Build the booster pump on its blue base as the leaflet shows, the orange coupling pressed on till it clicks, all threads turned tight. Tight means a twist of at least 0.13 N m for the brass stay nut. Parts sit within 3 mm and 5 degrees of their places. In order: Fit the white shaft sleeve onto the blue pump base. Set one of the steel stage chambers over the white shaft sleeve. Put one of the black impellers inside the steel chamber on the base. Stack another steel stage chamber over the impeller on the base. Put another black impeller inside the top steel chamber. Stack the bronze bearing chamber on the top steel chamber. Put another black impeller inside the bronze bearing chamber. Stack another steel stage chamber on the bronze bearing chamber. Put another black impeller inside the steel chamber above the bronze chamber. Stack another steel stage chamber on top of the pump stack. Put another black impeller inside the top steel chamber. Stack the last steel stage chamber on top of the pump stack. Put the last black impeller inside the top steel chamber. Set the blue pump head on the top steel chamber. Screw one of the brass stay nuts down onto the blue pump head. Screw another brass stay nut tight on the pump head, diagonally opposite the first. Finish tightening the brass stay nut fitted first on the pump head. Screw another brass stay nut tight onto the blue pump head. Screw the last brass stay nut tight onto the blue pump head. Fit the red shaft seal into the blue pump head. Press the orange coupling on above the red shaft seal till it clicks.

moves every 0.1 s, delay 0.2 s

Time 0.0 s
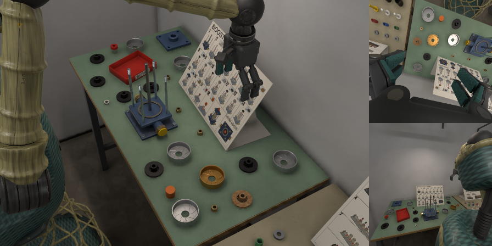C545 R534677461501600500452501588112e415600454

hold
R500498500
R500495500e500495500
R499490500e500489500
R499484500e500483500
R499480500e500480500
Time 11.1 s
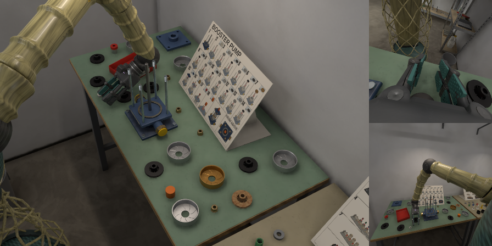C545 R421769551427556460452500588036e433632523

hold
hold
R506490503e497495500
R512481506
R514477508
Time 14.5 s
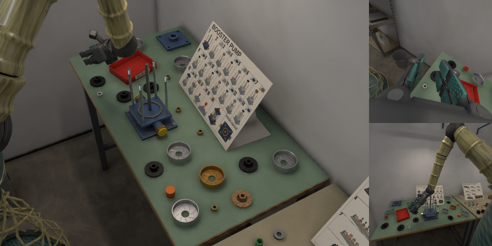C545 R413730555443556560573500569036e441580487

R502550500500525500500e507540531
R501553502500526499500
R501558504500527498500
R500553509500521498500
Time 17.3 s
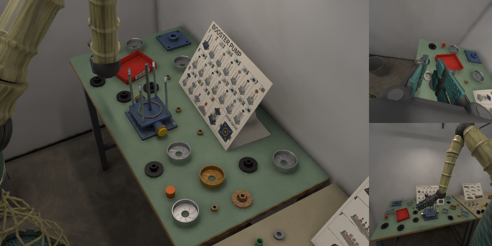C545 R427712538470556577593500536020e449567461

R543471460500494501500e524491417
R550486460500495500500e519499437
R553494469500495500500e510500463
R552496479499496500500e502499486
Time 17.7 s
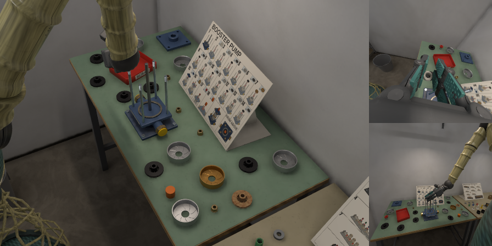C545 R443701523465555576591500542020e458562426

R547495490499496500500e499499500
R540495498e499500507
R531496502500498499500e499501509
R521496503e500501507
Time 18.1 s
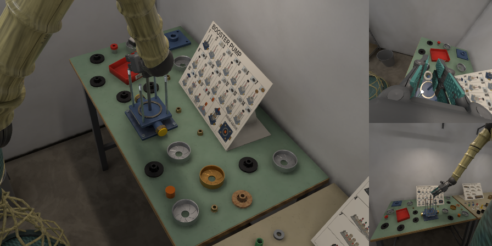C545 R465699517461556573588500547020e458562424

R511497503500499500500e501501504
hold
hold
hold
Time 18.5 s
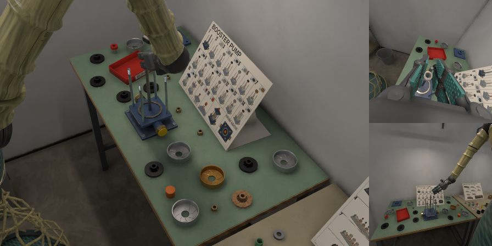C545 R469698518460556573587500549020e458562426

hold
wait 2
R497501509
R495503518
R495503520
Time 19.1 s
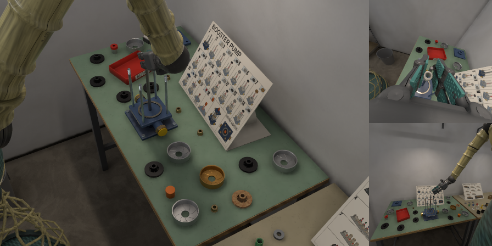C545 R469698519460556573587500549020e459562426

R496503516
R496503511
R497505507
R499507504
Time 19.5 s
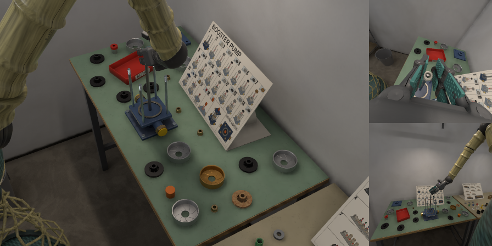C545 R467699526460556572587500549020e460564431

R500508502
R500510500
R499512499
R499518501
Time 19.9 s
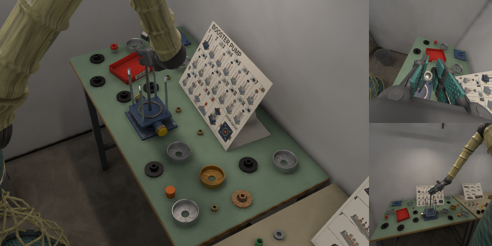C545 R467702528459556573587500549020e462566432

R500522500e514514508
R500528500
R499535500
R500541500
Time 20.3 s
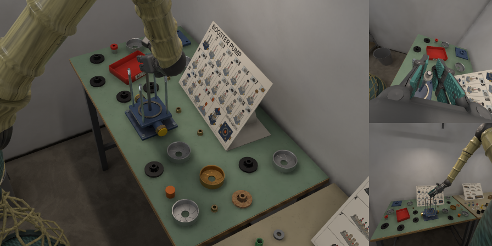C545 R467710528460556573587500549020e469573435

R500544500e527535512
R500545500e525536513
R499546500e525538512
R499545500e524539511
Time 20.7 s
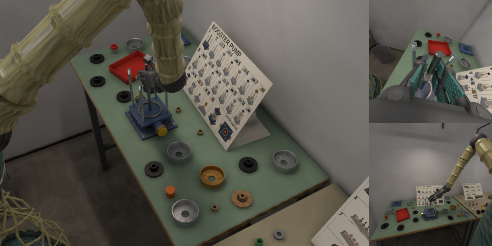C545 R467728528459555573587500549020e481588440

R500544499
R500538499
R500529499
R500520499
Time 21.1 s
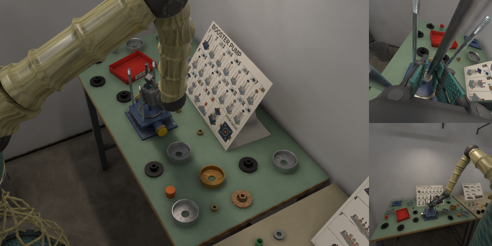C545 R467748528459555573587500549020e490605444

R499513499
R500506500
R500502500499500499500
hold
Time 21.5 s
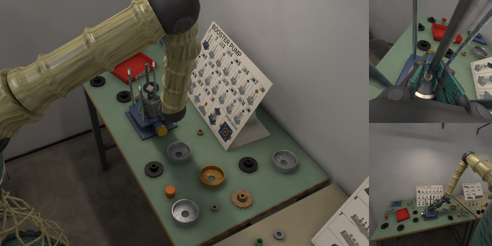C545 R467756528459555573587500549020e493611445

hold
R500500499499500500510
hold
hold
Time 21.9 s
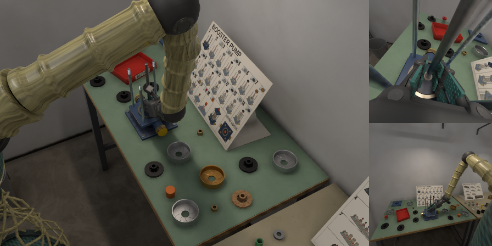C545 R467756528460556573587500549020e493611445

R500500499500500500500
hold
hold
hold
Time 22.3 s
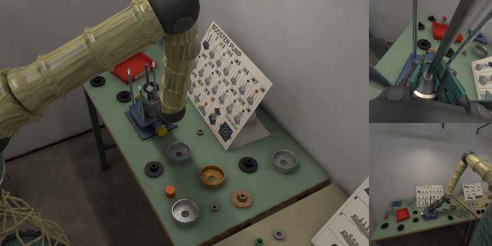C545 R467756528460556573587500548030e493611445

hold
R504492492e496490496
R509483482e494481488
R512477476e494476480
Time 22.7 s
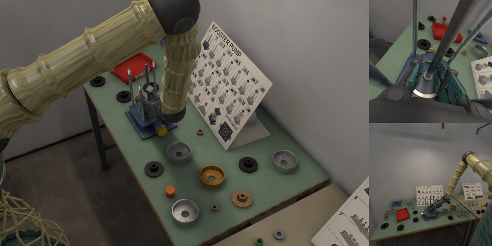C545 R467755526460556573587500549030e492609444

R514477473e493476480
R515479472
R515480473
R514484474497497499500
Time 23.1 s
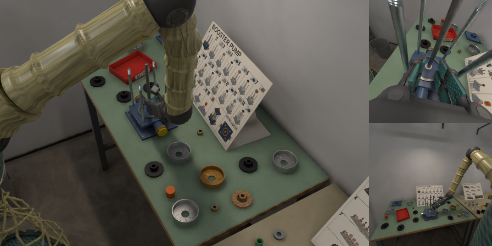C545 R473746515460556573587500548030e490599436

R513490475494493497500
R511499478490487493500e476480534
R510508479487482490500e471483552
R512515475483476485500e464488566
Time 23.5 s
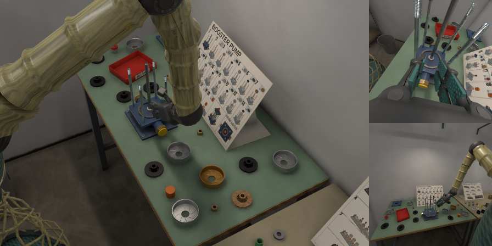C545 R479741504456563564582500557030e483590439

R515518469481471481500e458492572
R516519466481468476500e456495568
R517519465483468474500e458498559
R516517468487470474500e467499542
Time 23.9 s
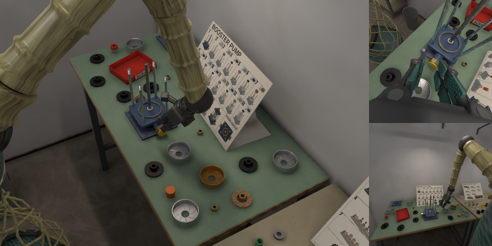C545 R486749491459587527554499584030e467586465

R515515471491473476500e477499526
R513513476494477479500e489498511
R510511481496481482500e498498499
R507507487497486487500e503497493
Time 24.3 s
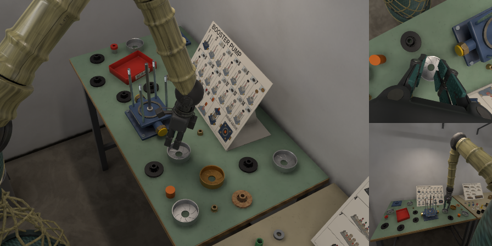C545 R492755479486599504517499598030e458586476

R505505491498491491500e505498492
R502502495499495495500e503499496
R500501499500498498500e501500499
Re499500501
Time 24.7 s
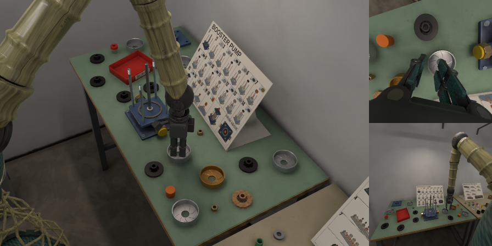C545 R495758474500600500502500600030e460585473

hold
hold
hold
hold
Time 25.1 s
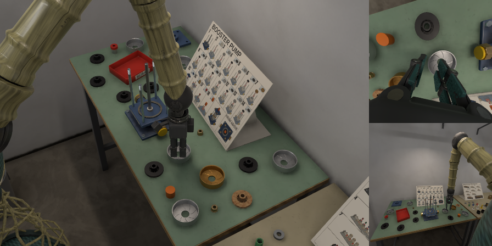C545 R495758475500600500502500600030e460585473

R499514500
R499527499
R500529499
R500521500
R499510500
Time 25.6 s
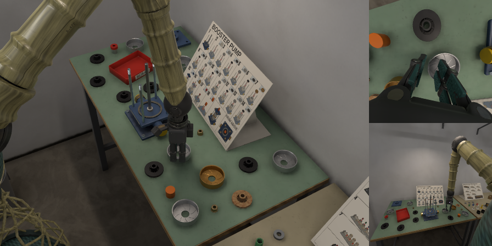C545 R495767474500600500502500600030e467592473

hold
R499499500
hold
R500500501500500500470
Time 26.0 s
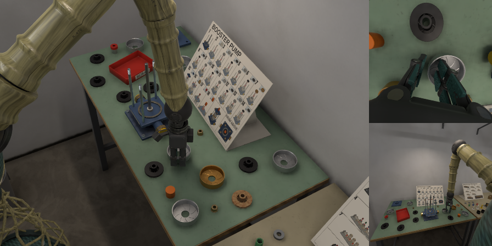C545 R494769474500600500502500600030e469594472

hold
hold
hold
hold
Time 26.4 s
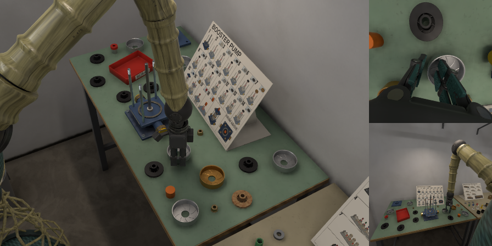C545 R495769474500600500502500600030e469594472

hold
hold
hold
R499497500
